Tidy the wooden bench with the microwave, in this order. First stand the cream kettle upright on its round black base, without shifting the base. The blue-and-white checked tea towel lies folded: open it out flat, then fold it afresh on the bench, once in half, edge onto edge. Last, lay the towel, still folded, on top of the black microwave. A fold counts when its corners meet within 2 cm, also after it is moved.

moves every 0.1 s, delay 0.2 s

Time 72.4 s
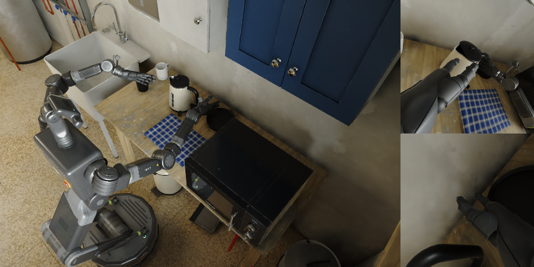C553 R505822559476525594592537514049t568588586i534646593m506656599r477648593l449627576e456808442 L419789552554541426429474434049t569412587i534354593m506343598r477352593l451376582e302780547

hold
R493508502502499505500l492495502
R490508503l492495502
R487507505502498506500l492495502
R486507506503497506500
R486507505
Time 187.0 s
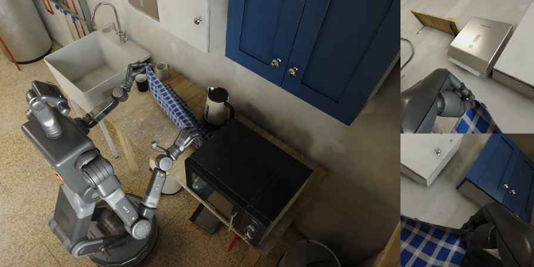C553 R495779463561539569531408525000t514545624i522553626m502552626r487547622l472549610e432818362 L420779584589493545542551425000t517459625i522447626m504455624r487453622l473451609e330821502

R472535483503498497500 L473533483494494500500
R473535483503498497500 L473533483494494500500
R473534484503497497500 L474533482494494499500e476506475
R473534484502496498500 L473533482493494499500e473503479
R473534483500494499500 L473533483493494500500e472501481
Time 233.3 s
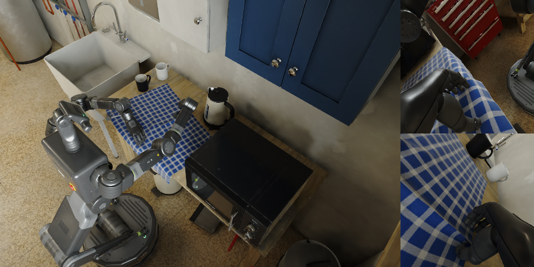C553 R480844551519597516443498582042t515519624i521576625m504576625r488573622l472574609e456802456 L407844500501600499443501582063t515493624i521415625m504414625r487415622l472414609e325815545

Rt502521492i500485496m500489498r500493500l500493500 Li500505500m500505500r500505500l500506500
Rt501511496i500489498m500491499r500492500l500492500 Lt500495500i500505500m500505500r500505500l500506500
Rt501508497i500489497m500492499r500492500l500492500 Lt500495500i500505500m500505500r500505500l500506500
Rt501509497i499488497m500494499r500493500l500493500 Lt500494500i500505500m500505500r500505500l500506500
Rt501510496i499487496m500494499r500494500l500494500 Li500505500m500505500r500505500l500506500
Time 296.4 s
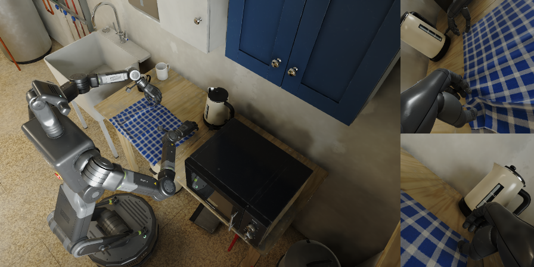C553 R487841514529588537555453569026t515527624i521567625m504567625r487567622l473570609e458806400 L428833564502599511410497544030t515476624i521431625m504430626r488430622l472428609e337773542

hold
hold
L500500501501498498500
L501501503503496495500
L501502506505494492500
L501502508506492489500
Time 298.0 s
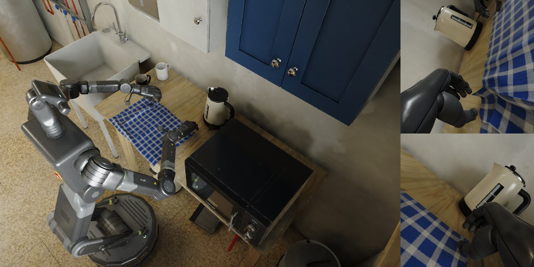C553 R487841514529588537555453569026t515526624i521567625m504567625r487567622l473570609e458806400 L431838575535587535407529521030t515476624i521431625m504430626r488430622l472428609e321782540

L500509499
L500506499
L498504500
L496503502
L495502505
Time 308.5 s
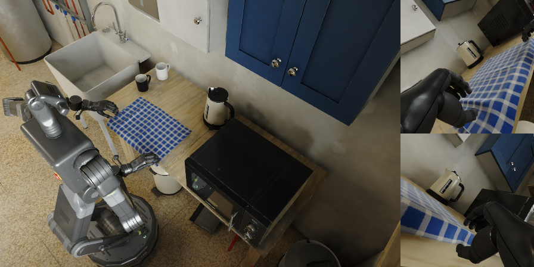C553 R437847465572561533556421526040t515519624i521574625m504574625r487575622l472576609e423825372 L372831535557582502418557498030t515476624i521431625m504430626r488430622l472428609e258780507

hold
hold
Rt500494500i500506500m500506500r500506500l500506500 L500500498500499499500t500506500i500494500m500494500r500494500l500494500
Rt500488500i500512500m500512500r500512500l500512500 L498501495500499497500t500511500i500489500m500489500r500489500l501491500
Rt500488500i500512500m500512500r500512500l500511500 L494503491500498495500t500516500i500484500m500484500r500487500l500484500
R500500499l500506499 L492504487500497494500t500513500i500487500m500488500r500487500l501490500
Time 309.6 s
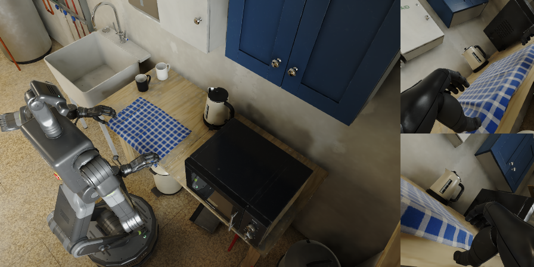C553 R436847464572561533556421526066t515507624i521587625m504587625r487588622l473586610e423824372 L366834527568573507428569493066t515494624i521413625m504413626r488412622l473412609e255793485

R501503499 L496524495500499492500
R501504500 L497527497501500491500
R501505500 L498528498501500491500e529531472
R503504501 L501523500501500493500
R504502502 L505517503501500495500
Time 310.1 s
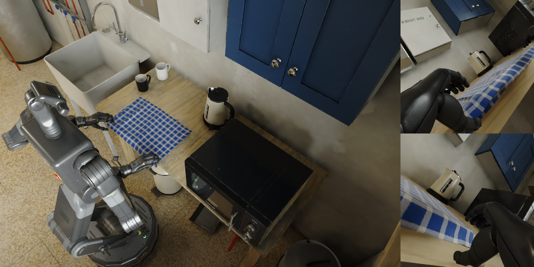C553 R436849464572561533556421526066t515507624i521587625m504587625r487588622l473586610e423825372 L364844524578562509438578493066t515494624i521413625m504413626r488412622l473410609e261804471

R505501504 L508509508
R506500506 L511504510
R507500506 L512500511
R506500506 L512499511
R505500504 L509499508
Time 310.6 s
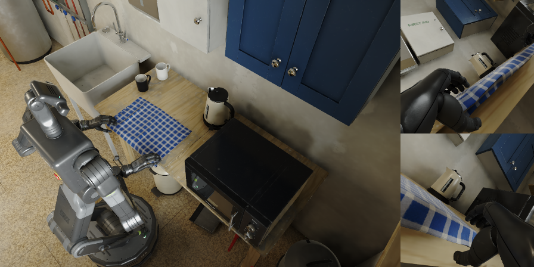C553 R438850466572561533556421526066t515507624i521587625m504587625r487588622l473586610e423825373 L367850527581557510443582494066t515494624i521413625m504413626r488412622l473410609e271813468

R504499503 L507499506
hold
hold
hold
R501497500 L501499500
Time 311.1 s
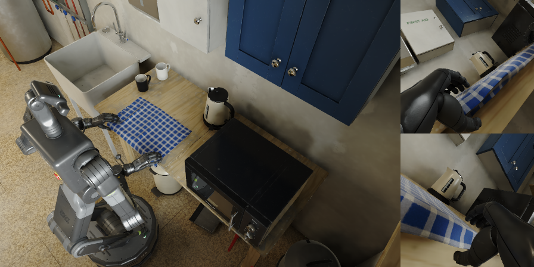C553 R439850467572561533556421526066t515507624i521587625m504587625r487588622l473586610e424825374 L370850530581557510443582494066t515494624i521413625m504413626r488412622l473410609e274815472

R502494501 L502498501
R503491501 L502497501
R503490501 L502496501
R501490500 L501496500
R500490499e504499500 L499495498
R498492497 L497493496
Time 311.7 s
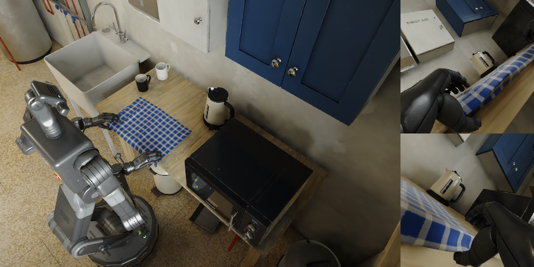C553 R440847467572561533556421526066t515507624i521587625m504587625r487588622l473586610e424825374 L371849531581557510443582493066t515494624i521413625m504413626r488412622l473410609e273814472

R498493497 L496491495
R497494497 L496491495
R498494497 L496491495
R498494497 L498490496e491493498
R499494498 L498489497
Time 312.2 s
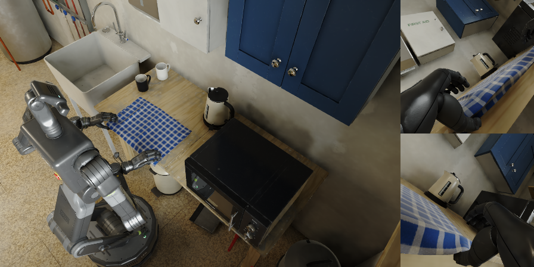C553 R438843466572561533556421526066t515506624i521587625m504587625r487588622l473586610e425824373 L369845529581558510443582494066t515494624i521413625m504413626r488412622l473410609e271812470

R500493499 L500488498
R501493499 L500488499
R501494499 L501490499
R501495500 L501492500
hold
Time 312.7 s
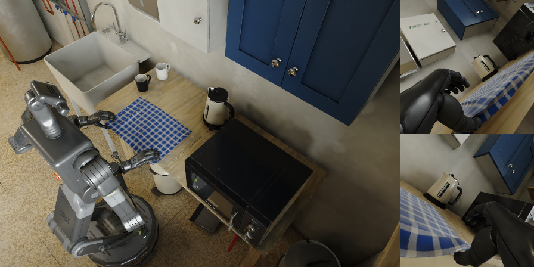C553 R437839465572561533556421526066t515506624i521587625m504587625r487588622l473586610e425824372 L367840527581558510443582493066t515494624i521413625m504413626r488412622l473410609e267809469

L501498501
L502499500
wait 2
R500501499t500504500i500496500m500497500r500498500l500502499 L500500499t500503500i500498500m500497500r500497500l500498499
R498503499t500506500i500494500m500495500r500495500l500500499 Lt500508500i500492500m500491500r500492500l500493497
R498504499t500506500i500494500m500495500l499500499 L499499499t500512500i500489500m500488500r500488500l499490496
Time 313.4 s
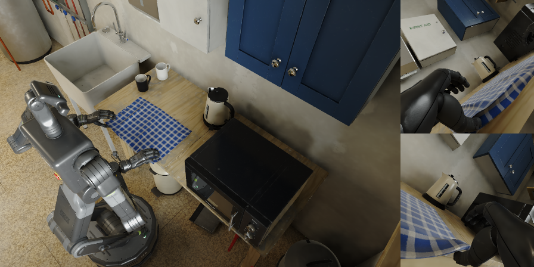C553 R437838465572561533556421526066t515507624i521587625m504587625r487588622l473586610e425824372 L367838527581557510443582494066t515494624i521412625m504413626r488412622l473410609e266809469

R499503499t500505500i500494500m500495500r500495500l499501499 L499500498t500509500
R499503499t500505500i500495500m500495500r500495500l499503498 L499503498
R499503499i500495500m500495500r500495500l499503498 L499508499
R499503500t500504500i500495500m500495500r500495500l499508498 L498514501
R499503500t500504500i500496500m500495500r500494500 L498521503e507506500
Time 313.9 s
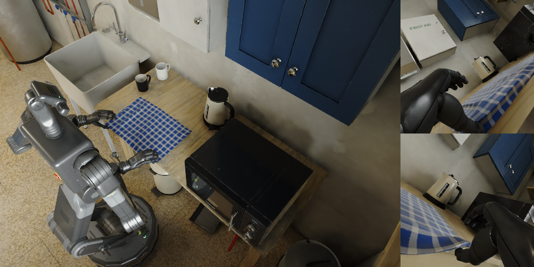C553 R436840465572561533555421526049t515515624i521578625m504579625r487580622l473582611e424824372 L366839526581557510443582494090t515506624i521401625m504401626r488400622l472400605e266809468

R499502499t500504500i500496500m500495500r500494500 L498523503e509507502
R499502499t500504500i500496500m500495500r500494500 L499523503e509507502
R499502499t500504500i500496500m500495500r500494500 L500520503
R499503499i500496500m500495500r500494500 L502516504
R500503499t500503500i500496500m500495500r500494500 L504512504
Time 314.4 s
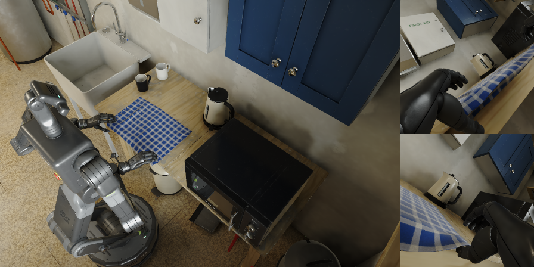C553 R435841464572561533556421526038t515520624i521572625m504572625r487572622l472590609e423824372 L365848527581557510443582493090t515506625i521401625m504401626r488400622l472400605e270812468

R500503499t500503500i500496500m500495500r500494500 L505509505
R499502499t500503500i500496500m500495500r500494500 L506505506
R499502499t500504500i500496500m500495500r500494500 L507502507
R499502500t500504500i500496500m500495500r500494499 L508500507
R500503500t500504500i500496500m500495500r500494499 L508499507
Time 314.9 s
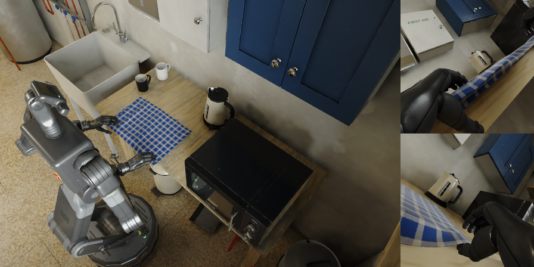C553 R434843464572561533556421526026t515524624i521566625m504565625r487563622l472590609e423825372 L366855530581557510443582494090t515506625i521401625m504401626r488400622l472400605e274815470

R500503499t500504500i500496500m500495500r500494500 L507497507
R500502499t500504500i500496500m500495500r500495500 L505495505
R499502499t500504500i500496500m500495500r500495500 L504493503
Rt500504500i500496500m500495500r500495500 L502492501
Rt500504500i500496500m500495500r500495500 L501494500
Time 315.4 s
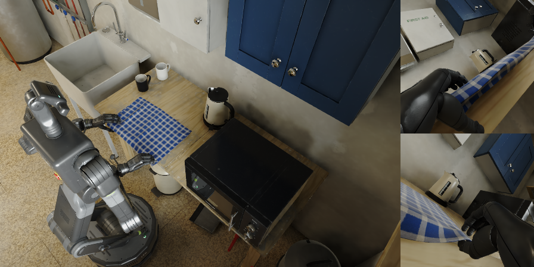C553 R433844463572561533556421526014t515530624i521560625m504557626r487554622l472590609e422825371 L369854533581557510443582493090t515506625i521401625m504401626r488400622l472400605e276816473

Rt500504500i500496500m500494500r500496500
Rt500504500i500495500m500494500
Rt499504500i500495500
Rt499504500i500495500
Rt500505500i500494499
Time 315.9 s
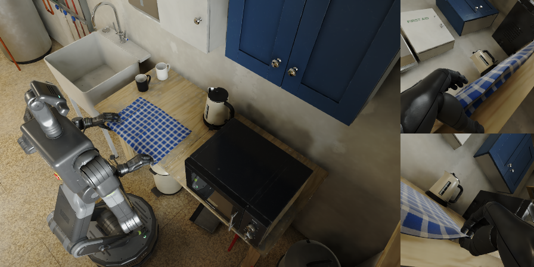C553 R433844463572561533556421526001t516535624i521554625m504549626r487548622l472590609e422825371 L370852533581557510443582494090t515506625i521401625m504401626r488400622l472400605e275816473

Rt500507500
Rt500508499
Rt501512496i500494498m500496498
Rt503525489i499486494m501492495l500499500
Rt504537481i497479490m501489493
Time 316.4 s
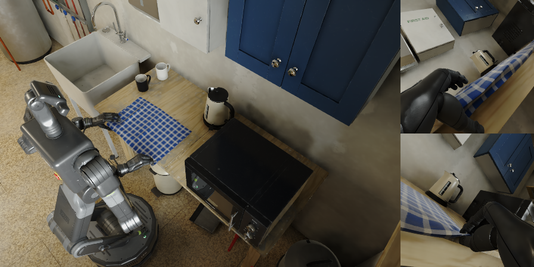C553 R433844463572561533556421526000t515537626i521551626m504549627r487547622l472590609e422825371 L370852533581557510443582494090t515506625i521401625m504401626r488400622l472400605e275816473

Rt505539479i496478489m502489493l500498501 L501499500
Ri494480490m500488493l500497501 L499500498
L495501495e494496496
Ri497478489l501499500 L492502491
L490503490
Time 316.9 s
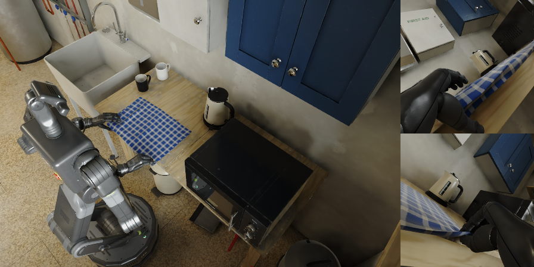C553 R433844463572561533556421526000t515539625i522550626m503548626r487547622l472587610e422825371 L369852533581557510443582493090t515506625i521401625m504401626r488400622l472400605e275815473

L493506493
L498508497
Rl500499500 L501507500
L501504500
L502502501
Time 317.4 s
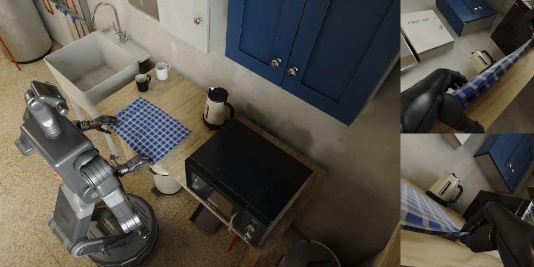C553 R433844463572561533556421526000t515539625i521550626m504548626r487547622l473587610e422825371 L365855529581557510443582494090t515506625i521401625m504400626r488400622l472400605e274815470

L504501503m500501500
L506501505
L507501506i499502501
L507500507m499502500
L507500507
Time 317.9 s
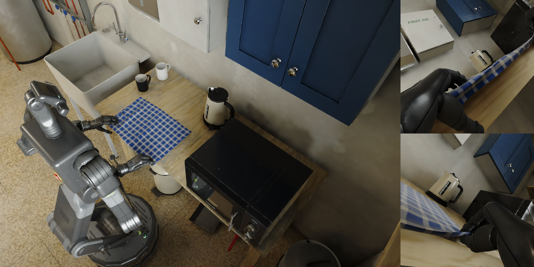C553 R433844463572561533556421526000t515539625i521550626m504548626r487547622l473586610e422825371 L366855531582557510443582494091t515506625i521399625m504399625r488400622l472400605e275816471

L507500506m499503500
L506501505i500503500
hold
L502501502
Li500503501m500502500
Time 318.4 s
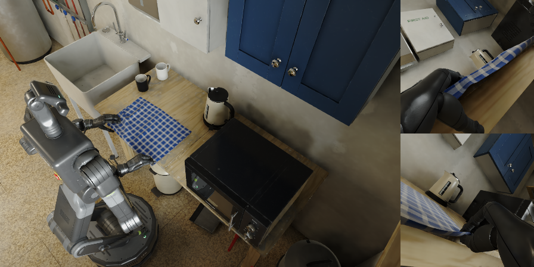C553 R433844463572561533556421526000t515539625i521550626m504548626r487547622l473586610e422825371 L369855533582557510443582494091t515506625i521400625m504400625r488400622l472400605e277817473

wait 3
L501497500i499504501
L501493500m500503501e493496502
L502487499m500502501e491494501
L503481498i500499500m500499500e490493500
L505477496i501498499e490493498
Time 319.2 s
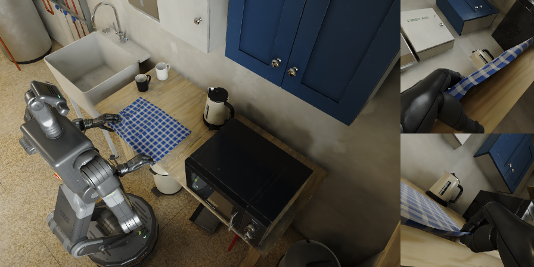C553 R433844463572561533556421526000t515539625i521550626m504548626r487547622l473586610e422825371 L369854534581557510443582494088t515506625i520403626m504402625r488400622l472400605e275816474

L507476494i501498499e490493498
L507477494e490493499
L506479495i500499500
L504483497i500499500
L503486499
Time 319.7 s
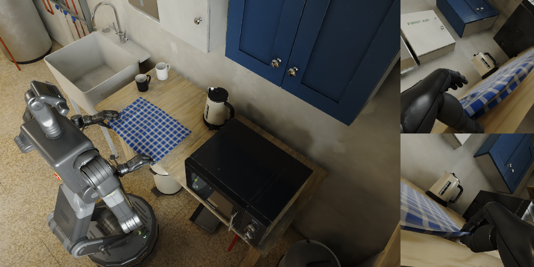C553 R433844463572561533556421526000t515539625i521550626m504548626r487547622l473586610e422825371 L371843531581558510443582493089t515506625i521401625m504401625r488400622l472400605e270812473

L502490500
L501493500
L501496500
hold
hold
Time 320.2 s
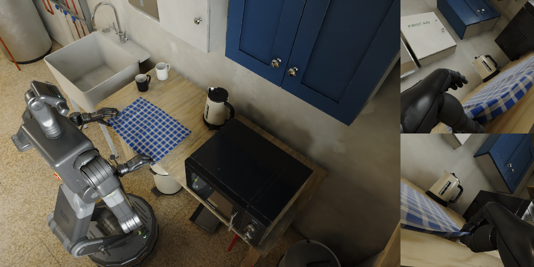C553 R433844463572561533556421526000t515539625i521550626m504548626r487547622l473586610e422825371 L372837531581558510443582493090t515506625i521401625m504401625r488400622l472400605e269811474

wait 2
L500505499t500498500i500502500m500502500r500501500l501502501
L498511498t500492500i500508500m500508500r500507500l501506503
L496517496t500489500i500512500m500512500r500511500l501510504
L492519494t500489500i500512500m500512500r500511500l500510503
L486513489t500489500i500512500m500512500r500511500l500510502e495497487
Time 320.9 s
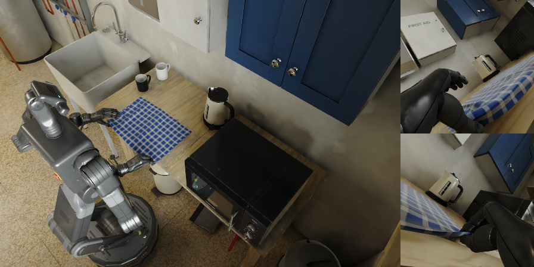C553 R433844463572561533556421526000t515539625i521550626m504548626r487547622l473586610e422825371 L371839530581557510443582493084t515503625i521404625m504404625r488402622l472403606e269811473

L481502485t500489500i500511500m500511500r500511500l500508500e486489486
L484484488499500503500t500490500i500505500m500505500r500510500l500505500e478481491
L491470494499500505500t500498500i500504500m500504500r500505500l500504500e475476501
L502462503499501507500t500498500m500502500r500503500l500503500
L511463513499501508500i500503500
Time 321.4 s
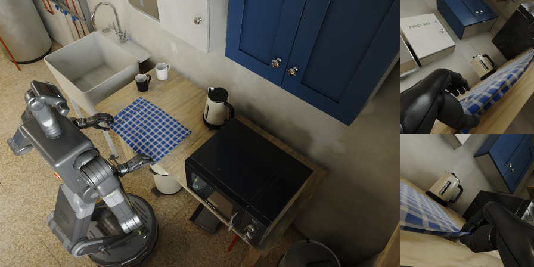C553 R433844463572561533556421526000t515539625i521550626m504548626r487547622l473586610e422825371 L364842525581558510442581493049t515486625i521422625m504421625r488420622l473418609e266808467

L526471527499501508500t500490498i500506499m500503499
L537482539499502508500t500499500i500501500m500501500e506484573
L544490545499502508500t499500500i500499500e519485580
L544495547500502508500e528486573
L540504543500501505500t500501500m500499500e534497553
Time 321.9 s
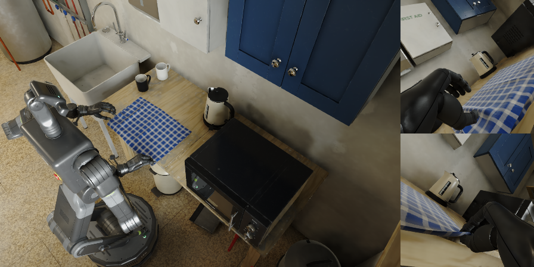C553 R433844463572561533556421526000t515539625i521550626m504548626r487547622l473586610e422825371 L372828534572569507432573493039t516480624i521427625m504425625r488423622l473421609e259798488

L534512537500500503500e536509533
L528517529e534518518
L523518523e531519510
L515517513e522515503
L507515505e512511497
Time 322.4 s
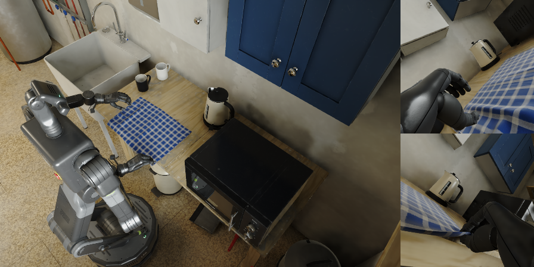C553 R433844463572561533556421526000t515539625i521550626m504548626r487547622l473586610e422825371 L391832555567574505426567494044t515482624i521424625m504423625r488423622l473421609e279800514

L502514500e507509495
L501512500
L502508501
L503504502
L506502504
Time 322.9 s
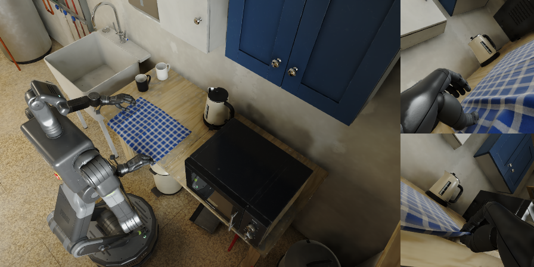C553 R433844463572561533556421526000t515539625i521550626m504548626r487547622l473586610e421825371 L393839558567574505426567494043t515481624i521424625m504423625r488423622l473421609e283804512

L508501506t499503500
L510501507t499504500
L510501508
L509501508t498505501
L508500507
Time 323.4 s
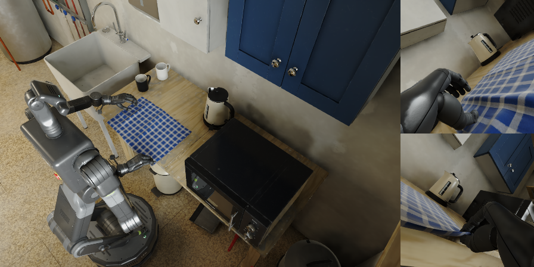C553 R433844463572561533556421526000t515539625i521550626m504548626r487547622l473586610e421825371 L396839560567574505426567494041t516480624i521424625m504423625r488423622l473421609e286805514

L506496504t498506501
L503489501
L500481500t497504500
L496475496t499499500e485485507
L486476485500499498500t501497500e473484497
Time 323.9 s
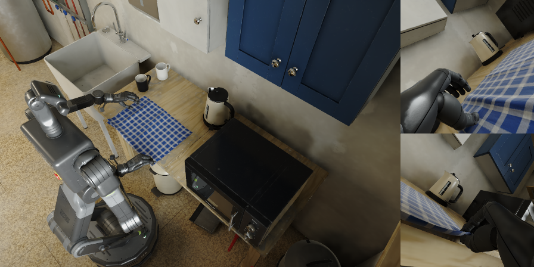C553 R433844463572561533556421526000t515539625i521550626m504548626r487547622l473586610e421825371 L398838562566575505426567494046t515485625i521424625m504423625r488423622l473421609e288804516

L474481473500499497500
L464487462501498496500
L460490457501498496500
L465492462500499497500
L474494472500499498500e474496467
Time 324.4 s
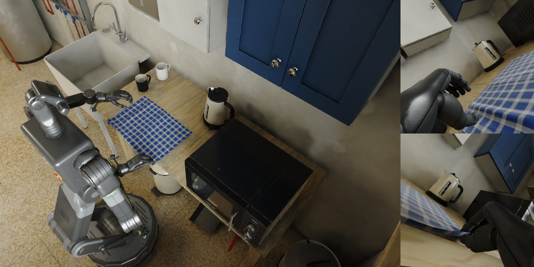C553 R433844463572561533556421526000t515539625i521550626m504548626r487547622l473586610e421825371 L389828553569572507428569493045t515483625i521424625m504423625r488423622l473421609e274798511

L487498485e487498481
L496500495500500499500e495500492
hold
hold
hold
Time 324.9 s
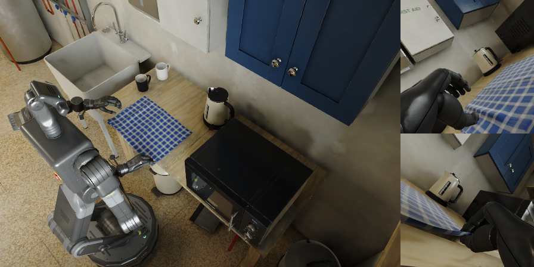C553 R433844463572561533556421526000t515539625i521550626m504548626r487547622l473586610e422825371 L377825541571570509431572492044t515483625i521424625m504423625r488423622l473421609e262796497

L496501493500500499500t500502499i500497500m500498500r500498500l500498500
L490503485500500498500t500507499i500493500m500493500r500493500l500494500
L481506476500500497500t500506500i500493500l500494500
L476508470500500496500
L476511469501500495500e494508448
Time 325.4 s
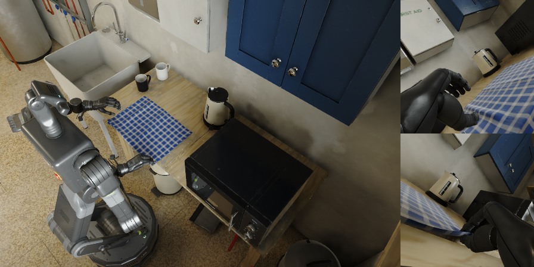C553 R433844463572561533556421526000t515539625i521550626m504548626r487547622l473586610e422825371 L374826537573568509433573492052t515487624i521420625m504419625r488419622l473417609e260798488

L479515473501500495500e499508453
L487523484501500495500e508513467
L494530493500500496500
L500532498500500496500
L502531500500500497500
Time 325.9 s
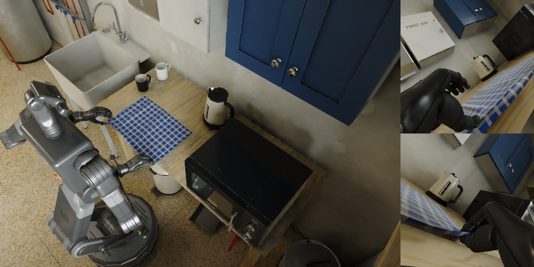C553 R433844463572561533556421526000t515539625i521550626m504548626r487547622l473586610e422825371 L364833525578562510439579493058t515489625i521417625m504417625r488416622l473415609e260802470

L505523503500501498500
L509513507500501499500
L512505511e508507512
L513502512e507505513
L512500511e505503512
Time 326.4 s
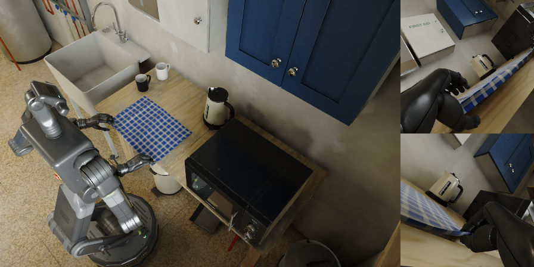C553 R433844463572561533556421526000t515539625i521550626m504548626r487547622l473586610e422825371 L365846526582557509443582494058t515489625i521417625m504417625r488416622l473415609e270812468

L510498509
L506495505
L503491502
L501489500
L501489500
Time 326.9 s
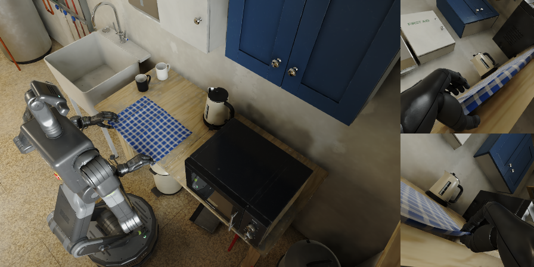C553 R433844463572561533556421526000t515539625i521550626m504548626r487547622l473586610e422825371 L370845531581557509443582494058t515489625i521417625m504417625r488416622l473415609e271813472

L501491500
L501493500
hold
hold
hold
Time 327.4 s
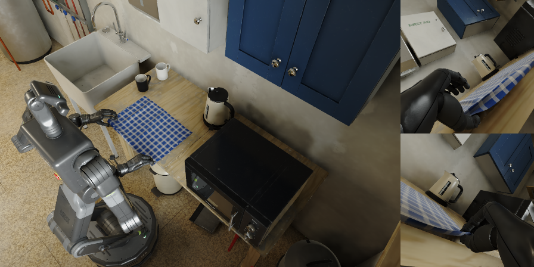C553 R433844463572561533556421526000t515539625i521550626m504548626r487547622l473586610e422825371 L370841531581558509443582493058t515489625i521417625m504417625r488416622l473415609e269811472

L501501501t500494500i500505500m500505500r500505500l500505500
L500503502
L499503501t500494500i500505500m500505500l500505500
L499501501t500496500i500505500m500505500r500505500l500505500
L499500500t500496500i500505500m500505500r500505500l500505500
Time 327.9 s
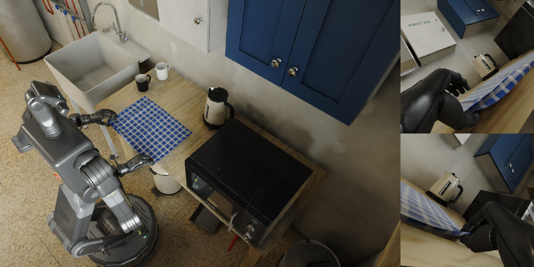C553 R433844463572561533556421526000t515539625i521550626m504548626r487547622l473586610e422825371 L369842531581558509443582493049t515485625i521421625m504421625r488420622l473419609e270811472

L499501500t500496500i500505500m500505500r500506500l500505500
Lt500496500i500505500m500505500r500506499l500505500
L500501500t500496500i500505500m500505500r500506499l500505500
L499501500t500495500i500505500m500505500r500506500l500505500
Lt499495500i500505500m500505500l500505500
